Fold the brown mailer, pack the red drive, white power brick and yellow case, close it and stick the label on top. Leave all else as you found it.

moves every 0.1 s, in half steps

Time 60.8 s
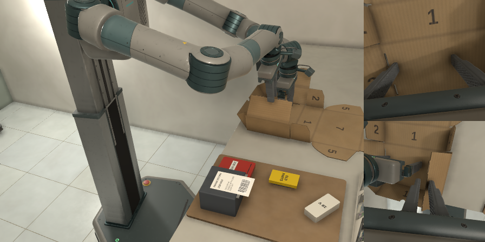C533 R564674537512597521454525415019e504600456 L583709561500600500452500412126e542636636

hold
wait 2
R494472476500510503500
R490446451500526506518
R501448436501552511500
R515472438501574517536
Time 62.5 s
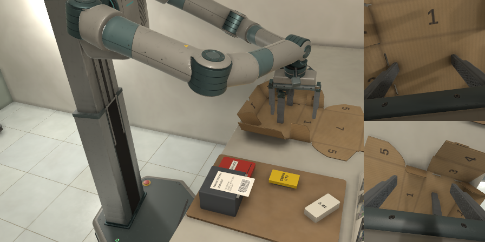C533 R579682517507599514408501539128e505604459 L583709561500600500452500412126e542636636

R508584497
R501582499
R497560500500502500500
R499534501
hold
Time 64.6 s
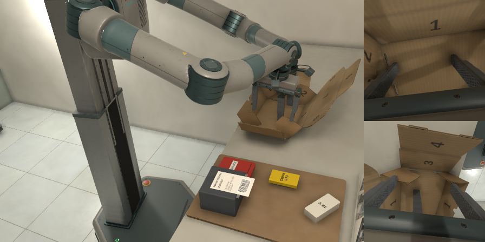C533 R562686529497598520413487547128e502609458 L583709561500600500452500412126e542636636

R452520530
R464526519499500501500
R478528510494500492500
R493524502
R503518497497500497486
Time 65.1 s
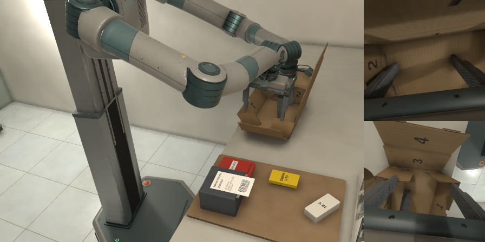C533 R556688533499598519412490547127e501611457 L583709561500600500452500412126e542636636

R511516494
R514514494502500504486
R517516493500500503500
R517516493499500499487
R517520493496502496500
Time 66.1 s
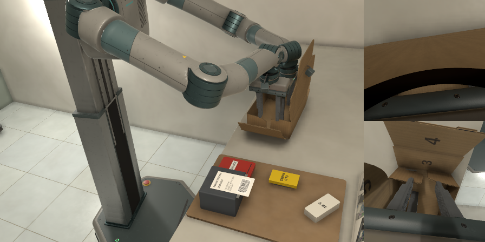C533 R561691531507599514412500548052e502611458 L583709561500600500452500412126e542636636

R497520500499500499500 L497496506499500501500
L499470513496500502470
L504436525492500503500
L511400539488500505460
L518378558488500508474
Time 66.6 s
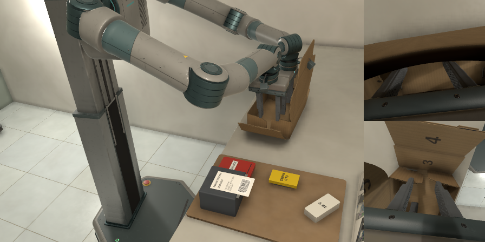C533 R561691531508599514412501548051e502611458 L583701564499600496452496412085e543634641

L524366578489500506500
L536368601
L545380623499500501500
L559412647503500500500e506434589
L572444663507500498500
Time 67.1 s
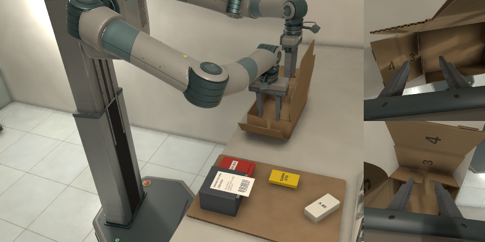C533 R561691531508599514412501548051e502611458 L592676585497600492452491413070e545622659

L581472674511500497500
L582490672512500495500
L571516649511500494500
L553542615510500495500
L529578569
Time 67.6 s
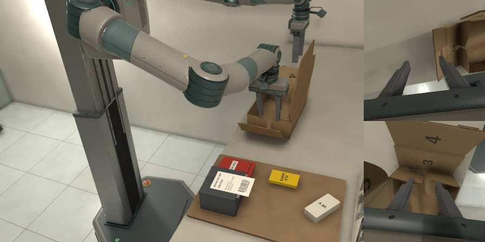C533 R561691531508599513412501548051e502611458 L607676617499600498452498412070e543615673

L515596532
L503580508
hold
hold
hold
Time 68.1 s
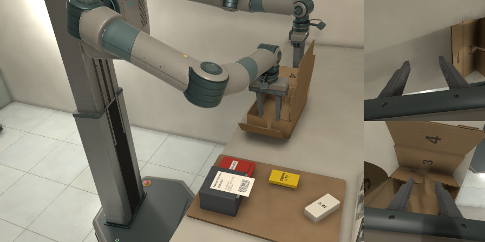C533 R561691531508599514412501548051e502611458 L609689621500600500452500412070e541620673

hold
hold
L489482479
L478464459
L464446433e515486484
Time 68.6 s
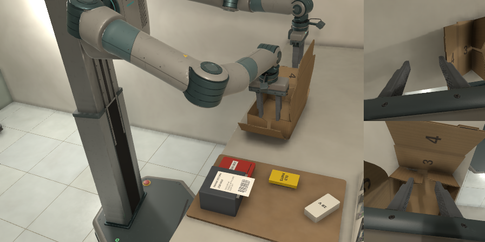C533 R561691532508599513412501548051e502611458 L607686617500600500452500412070e542620672

L452440412
L443448393
L438460383
L440480384
L443496393
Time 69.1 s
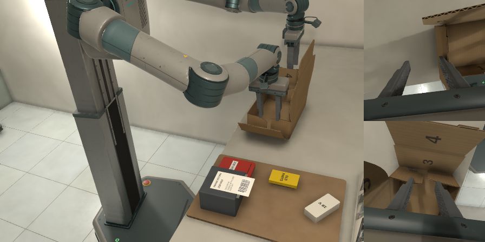C533 R561691532508599514412501548051e502611458 L596677596501600500452500412070e545619665

L449518407
L457538422
L468558442
L478568459500500500491
L483576471
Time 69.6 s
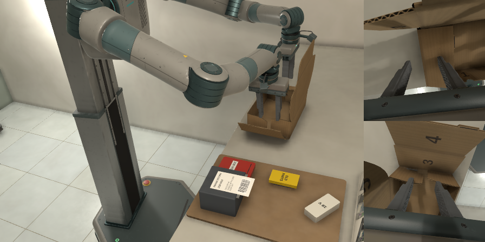C533 R561691532509599514412501548051e502611458 L589686583500600500452500412061e545626656

L486578480500500500483
L492578488
L494576495500500500490e489526485
L499564501
L502554507500500500490
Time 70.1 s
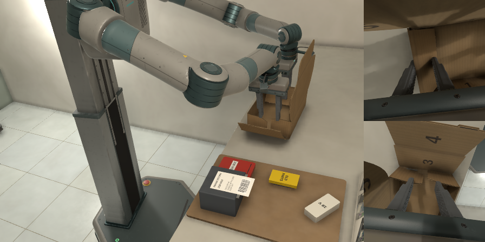C533 R561691532509599514412501548051e502611458 L588700581500600500452500412031e542632653

L505532512
L503518508500500500487
L506498511
L506492514501500499490
L506488514501500499490
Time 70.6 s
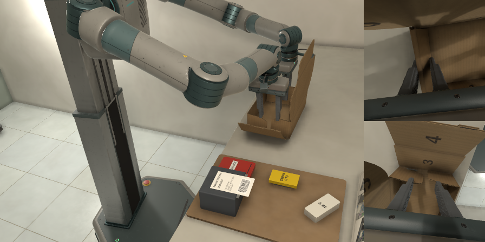C533 R561691532509599514412501548051e502611458 L588703582499600498452498412024e541633654

L506484511504500498490
L506484511
L505488510504500498490
L505492510503500497490
L503494508503500497490
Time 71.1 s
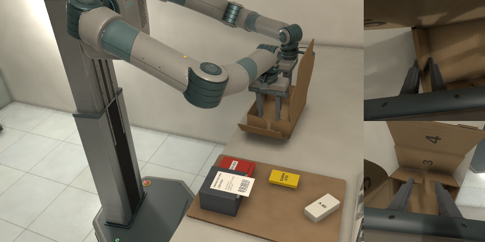C533 R561691531509599514412501548051e501611458 L588701582499600499452499412020e542632654

hold
hold
hold
hold
L503492505
L502488504
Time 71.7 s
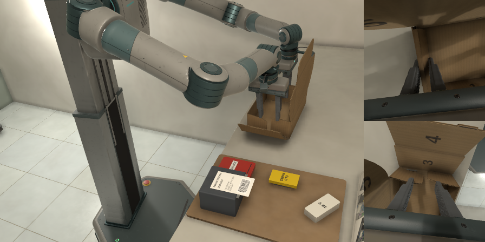C533 R561691531509599514412501548051e502611458 L588701583500600499452499412018e541632655

hold
hold
hold
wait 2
L502490504
L502488504
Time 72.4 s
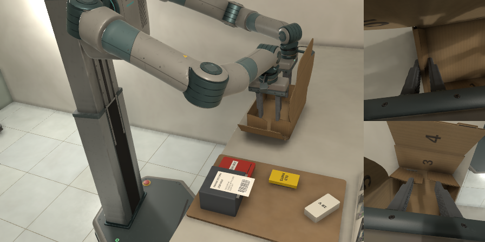C533 R561691531509599514412501548051e502611458 L588700583500600500452500412017e542632655

L502488504501500499490
hold
hold
hold
hold
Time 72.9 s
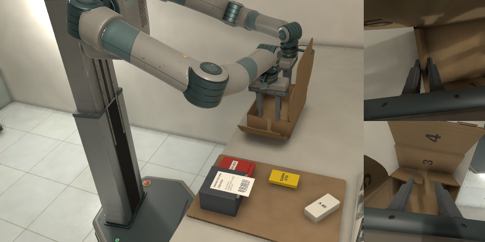C533 R561691531509599513412501548051e502611458 L588699583500600500452500412015e542631655

hold
hold
L500492503
L500490503
L500490503
hold
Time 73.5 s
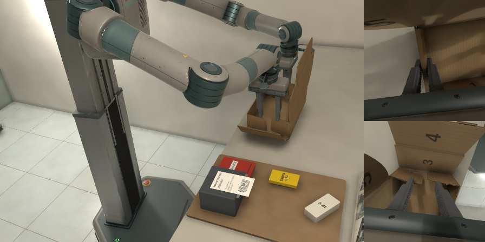C533 R561691531508599513412501548051e502611458 L588698583500600500452500412014e542631655

hold
hold
L501496501
hold
L501492501
L501490501
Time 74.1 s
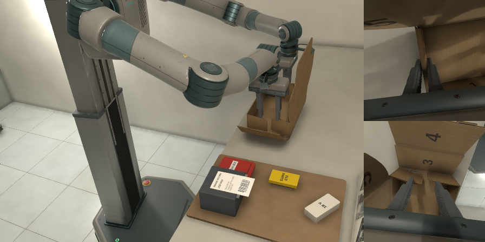C533 R561691531508599514412501548051e502611458 L588698583500600500452500412013e542631655

L501490501500500500500
hold
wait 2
L500490503
L500486503
hold
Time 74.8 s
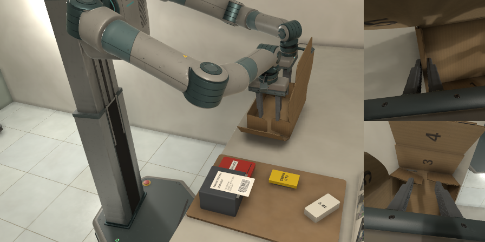C533 R561691531509599514412501548051e502611458 L588697583501600501452501412013e542630655

hold
hold
L501492501
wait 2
L501488501
L501486501
L501486501
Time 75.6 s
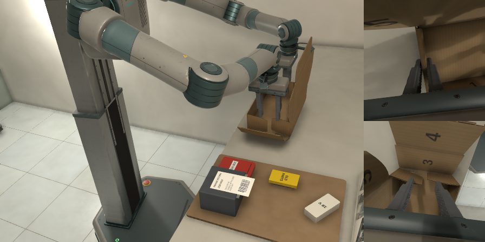C533 R561691531509599514412501548051e502611458 L588696583501600502452502412013e543630655

hold
hold
hold
L501488501
L501484501
hold
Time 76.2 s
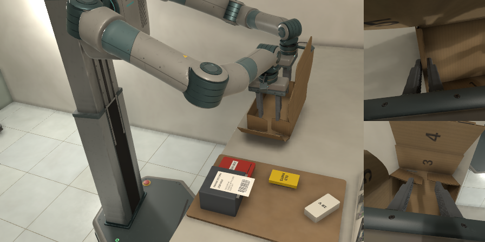C533 R561691531509599514412501548051e502611458 L588695583501600502452502412013e543630655

hold
hold
hold
L501486501
L501484501
L503484500
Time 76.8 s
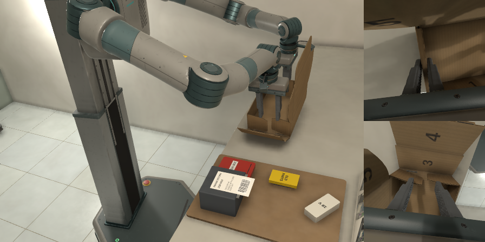C533 R561691531509599514412501548051e502611458 L588694583501600502452503412014e543629655

hold
hold
hold
L500488500
L500484500
hold
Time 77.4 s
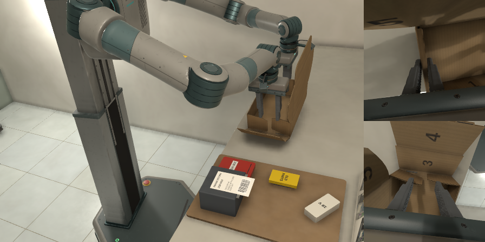C533 R561691531509599514412501548051e502611458 L588693583502600503452503412015e543629655

hold
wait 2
L500502500
L500516500
L500530500
L499538499
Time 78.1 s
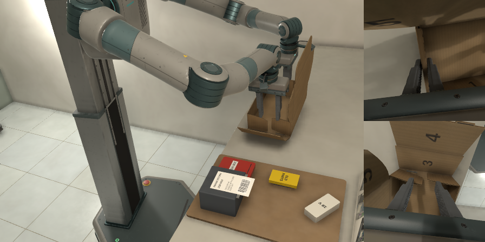C533 R561691532509599514412501548051e502611458 L589695584501600502452503412013e543629655

L498540496495500503493
L495538493496500502494
L494534492499500501494
L494526492
hold
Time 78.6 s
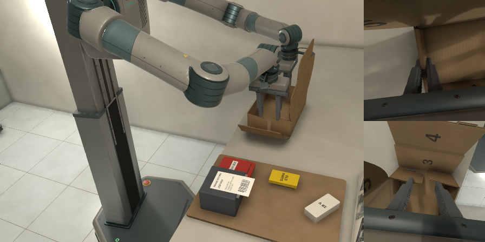C533 R561691532508599514412501548052e502611458 L589702584500600500452500412011e541633655

hold
L497504495500500500495
L495504493500500500495
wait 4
L498514496
L500524497
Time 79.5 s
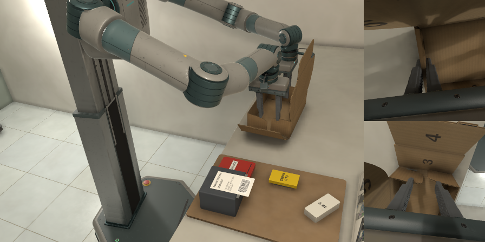C533 R561691532508599514412501548052e502611458 L589703584500600500452500412009e541633654

L500534497
L500542497
L499542499500500500500
hold
hold
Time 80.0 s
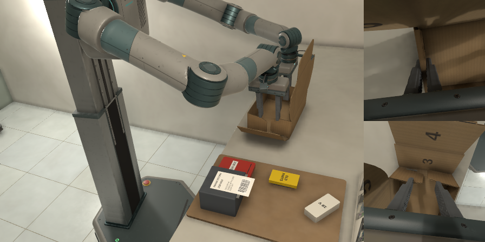C533 R561691532509599514412501548052e502611458 L589705584501600500452500412010e540634654

L496526499500500503490
hold
hold
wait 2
L496510499501500501514
R496516496 L496494499
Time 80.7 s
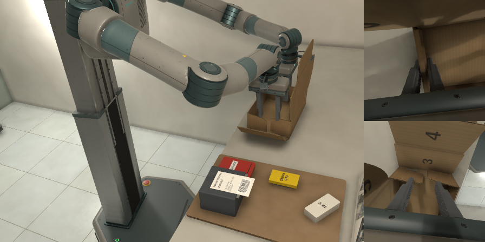C533 R561691532508599514412500548051e502611458 L589707584500600500452501412024e540634654

R496498496 L497458500
R492476491497496500505 L499408499e521460513
R480444469493470499500 L496380496e526448513
R467416444489442498506 L489372485499500501514e528446501
R456418420486418498500 L472406453
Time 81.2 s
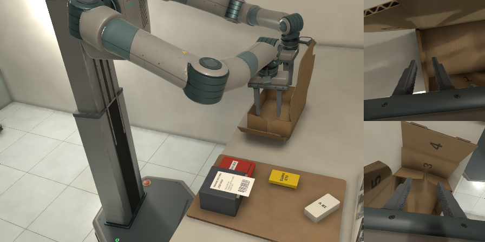C533 R558683526506599511405503530060e501606454 L589688583501600500452500412037e544628656

R449440409486406498500 L456458423500500500523
R448466405487402499500 L454524419
R449482404490400499505 L465578437
R448488405492400500500 L480614466
R447492407492400500500 L489628485
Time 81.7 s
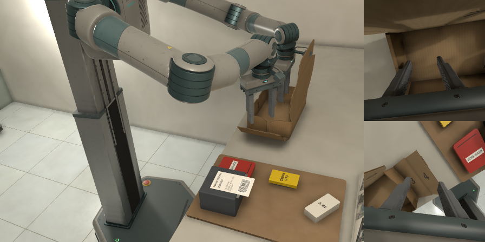C533 R547677507502600506407504462065e492596441 L582697570500600501452501412060e543632647

R448494408492402500500 L494610497
R451500414492406500504 L496582502
R459514423493418499500e457486461 L499546501
R465534440493432499500 L499524501
R479562460496452499500 L499518501500500500500
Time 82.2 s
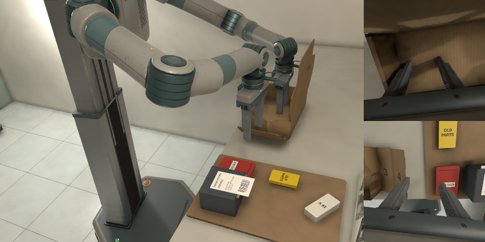C533 R538679491501600501444501417069e482592431 L581709570500600500452500412060e540637645

R489580479497470500500
R497566492
hold
R501512501
hold
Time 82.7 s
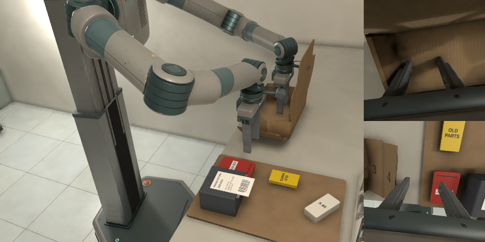C533 R538689490501600500452501412069e480597431 L581709570500600500452500412060e540637644

hold
L499518501
hold
hold
R501498501
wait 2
R506500511
R514500523
R522484541
R530464556
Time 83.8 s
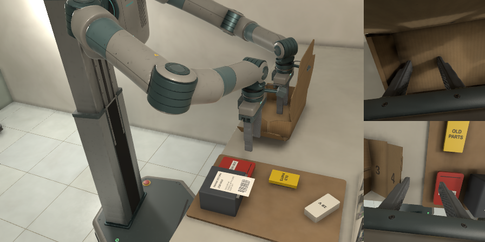C533 R539688493500600500452501412069e483598433 L581709570500600500452500412060e540637644

R540444576
R549438592
R557448607
R560462616
R559478614e581492596
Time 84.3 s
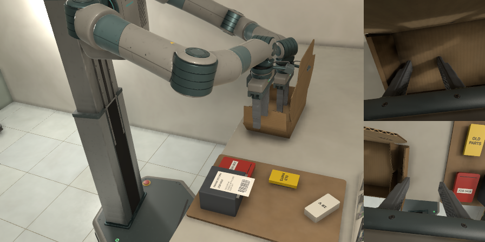C533 R549678510500600500452500412069e497594446 L581709570500600500452500412060e540637644

R554496607
R548518594
R540540578
R529558558
R521570540500500500491
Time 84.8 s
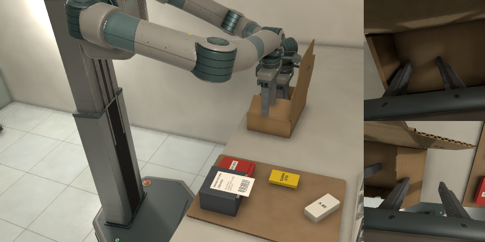C533 R559681529500600500452500412070e509597463 L581709570500600500452500412060e540637644

R514576526
R510580519500500500479
R505580512
R502580504500500500489
R497594497
